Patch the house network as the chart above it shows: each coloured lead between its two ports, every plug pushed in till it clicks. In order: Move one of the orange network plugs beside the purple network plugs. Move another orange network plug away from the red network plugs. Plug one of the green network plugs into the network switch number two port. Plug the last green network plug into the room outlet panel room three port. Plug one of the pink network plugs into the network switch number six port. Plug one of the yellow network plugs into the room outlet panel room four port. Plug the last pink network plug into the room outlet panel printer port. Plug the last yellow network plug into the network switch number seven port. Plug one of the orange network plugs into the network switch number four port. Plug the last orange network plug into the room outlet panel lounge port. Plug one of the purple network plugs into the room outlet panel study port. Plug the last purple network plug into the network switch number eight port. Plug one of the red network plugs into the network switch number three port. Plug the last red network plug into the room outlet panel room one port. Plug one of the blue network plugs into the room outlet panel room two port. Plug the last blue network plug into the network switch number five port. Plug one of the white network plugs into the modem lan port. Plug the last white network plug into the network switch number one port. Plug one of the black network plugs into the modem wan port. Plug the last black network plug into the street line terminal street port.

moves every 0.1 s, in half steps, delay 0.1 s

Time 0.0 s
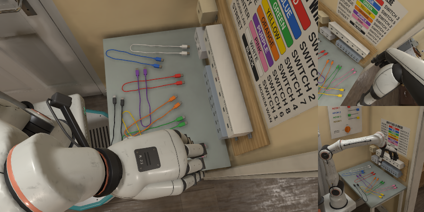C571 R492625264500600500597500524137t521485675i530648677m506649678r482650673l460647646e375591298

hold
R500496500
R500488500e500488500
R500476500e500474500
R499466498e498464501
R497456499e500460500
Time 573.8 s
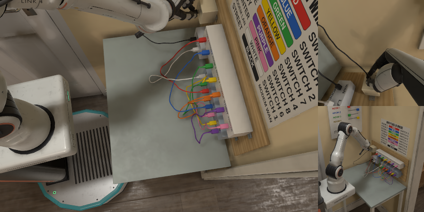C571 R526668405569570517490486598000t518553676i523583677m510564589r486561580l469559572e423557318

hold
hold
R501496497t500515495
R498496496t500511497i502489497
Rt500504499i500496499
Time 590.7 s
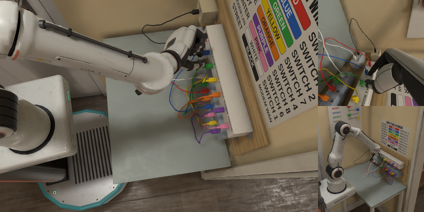C571 R529661347573568510486500599005t521548677i522585678m509562605r486558594l470555584e411549297

R505510488
R503504496
hold
hold
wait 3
R497500499
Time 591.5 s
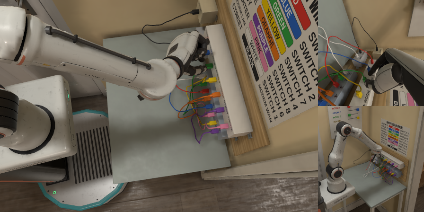C571 R530663345572568510486501599005t521548677i522585678m509562605r486558594l470555584e413550296

hold
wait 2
R506504499
R512510501
R513512500502500499500
R513510500
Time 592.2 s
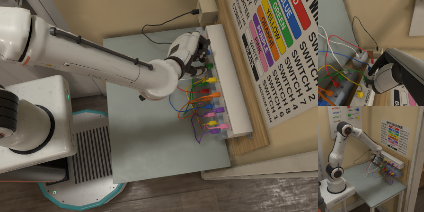C571 R532664345572569510486500599005t521548677i522585678m509562605r486558594l470555584e415550296

R511510499
R507512501
R503508501
R500504500
R499502498
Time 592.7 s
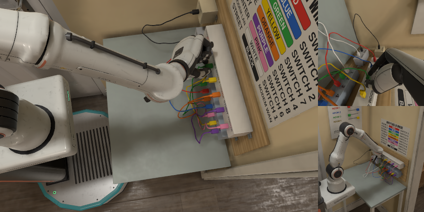C571 R535668346572568510486500599005t521548677i522585678m509562605r486558594l470555584e419552297

hold
hold
Rt500502500i500497500
Rt500505500i501495500
Ri501494500
Rt500501500i500498500
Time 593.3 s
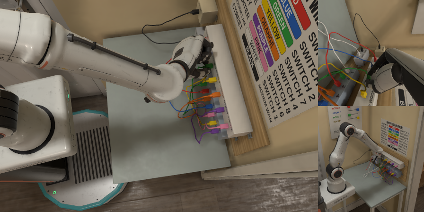C571 R535668345573568510486500599002t521549677i522584679m509562605r486558594l470555584e420552297

Rt501505498i501493497m500500499r500500499l500500499
Rt501511496i502487495m500499495r500500496l500500496
Rt502515495i503484494l501501496
R496498497i502486495m500500495r500500496l501501496
R495498498i502486495m500500495r500500496l501501496
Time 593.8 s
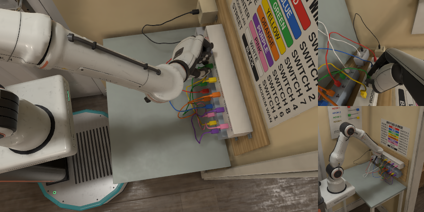C571 R535668346573568510486500599000t521550676i523582678m509561601r486557590l470556581e420552297

R493498499r500500496
R492498498m500500496r500501496l500501497
Rm500500496r500501496l500501497
hold
Rm500500496r499501496l500501497
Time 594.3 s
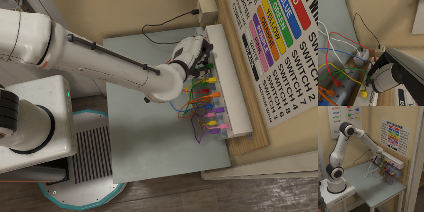C571 R535668345573568510486500599000t521551676i523582678m509562595r486558585l470557576e420552297

hold
Rm500501497r499501497l500501498
hold
R495498498m500502498r500502499l500501499
R500498500
R504498500
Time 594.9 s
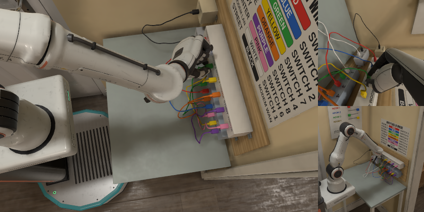C571 R535668345573568510486500599001t521551676i523582678m510563590r486559580l469559572e420552297

hold
hold
R499498498
R497498499
R497498499
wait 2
Rt501507498i501493498
Rt500501500i500499500
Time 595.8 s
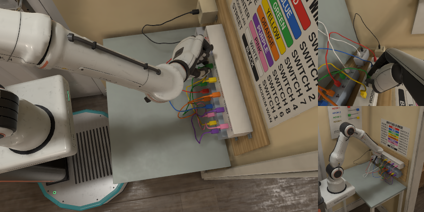C571 R535668346573568510486500599003t521550677i522582678m510565589r486560580l469560572e420552297

Rt500499500i500501500
Rt500498500i500502500
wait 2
R496494497
R492488498
R483476498t500501500
R470464498
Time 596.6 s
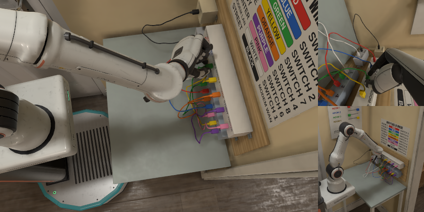C571 R534667345573568510486500599005t521548676i523584678m510564589r486560580l469560572e419552297

R448456501t500495500i499505500m500500503r500499502l500499502
R426454506t500489500i499511500m500498509r500498506l501496504
R411460516499500503500t500488500i499512500m499499506r500498505l500498506
R406472528498500505500m499498509r500498509l502497505
R407480542499500510500m499499507l501499507
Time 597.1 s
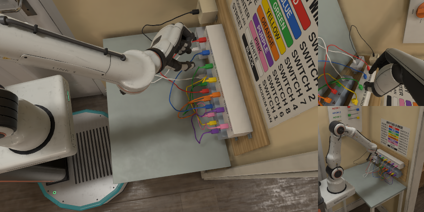C571 R516656348572568510486500599020t521538677i522595678m509563596r486558585l469557577e400546295

R409486554499500514500m500499507r500499506
R414490560498498517500r500500503l500501504
R415492562496498518500m500500503r500500502l501500502
R424492557498498517500
R435494551499498514500r500500501
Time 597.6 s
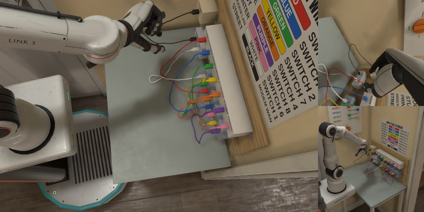C571 R492653364563577508486501599022t521536676i522597678m509561605r486557593l470556584e382545291

R452496537499498512500l500500501
R469498523500500509500
R485498510
hold
R499498498501498502500
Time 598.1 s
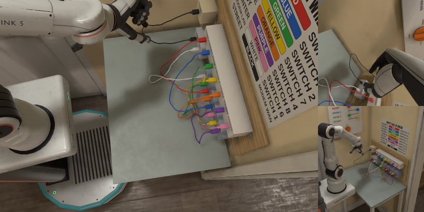C571 R482653372557582507486501599022t521536676i522597678m509561605r486557594l470555585e378545289

hold
hold
hold
hold
hold
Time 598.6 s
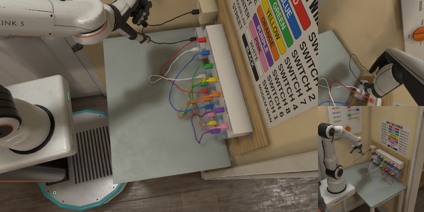C571 R482653372557582508486500599022t521536676i522597678m509561605r486557594l470555585e379545289

hold
hold
hold
hold
hold
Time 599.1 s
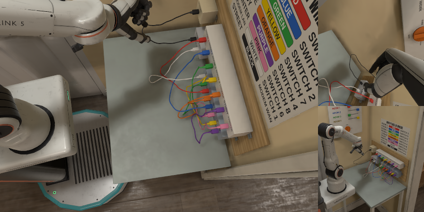C571 R482653372557582508486500599022t521536676i522597678m509561605r486557594l470555585e379545289

done
